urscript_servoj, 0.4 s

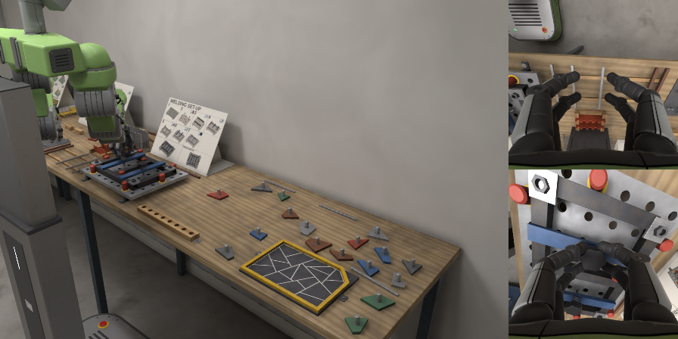R joints -52 45 6 53 133 130 168, 440 260 101, 0 0 -100, 96 29 0, 14, tips 19 -15 146, 18 15 146, -18 21 147, -18 -20 147. L joints 61 -23 92 42 57 -145 -95, 276 552 155, 0 0 -100, 2 100 0, 39, tips 18 27 146, 18 -28 146, -18 -27 146, -18 27 146. Torso joints 787. Base. Camera -631 -1396 873, 70 58 -41, 64 -77 0
servoj([-0.9032, 0.7906, 0.0977, 0.9188, 2.3248, 2.2637, 2.9312]) # right
rq_move(226) # right
set_thumb([0.019, -0.015, 0.146]) # right
set_index([0.018, 0.015, 0.146]) # right
set_middle([-0.018, 0.021, 0.147]) # right
set_ring([-0.018, -0.020, 0.147]) # right
servoj([1.0634, -0.3973, 1.6023, 0.7348, 1.0004, -2.5255, -1.6542]) # left
rq_move(177) # left
set_thumb([0.018, 0.027, 0.146]) # left
set_index([0.018, -0.028, 0.146]) # left
set_middle([-0.018, -0.027, 0.146]) # left
set_ring([-0.018, 0.027, 0.146]) # left
set_torso([0.787])
set_base([0.000, 0.000, 0.0000])

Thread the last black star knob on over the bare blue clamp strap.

servoj([-0.9018, 0.7724, 0.1519, 0.8699, 2.3345, 2.2478, 2.2808]) # right
rq_move(172) # right
set_thumb([0.018, -0.029, 0.146]) # right
set_index([0.018, 0.028, 0.146]) # right
set_middle([-0.018, 0.026, 0.147]) # right
set_ring([-0.018, -0.027, 0.147]) # right
servoj([1.0648, -0.3955, 1.6011, 0.7339, 1.0008, -2.5253, -1.6557]) # left
rq_move(178) # left
set_ring([-0.018, 0.026, 0.146]) # left
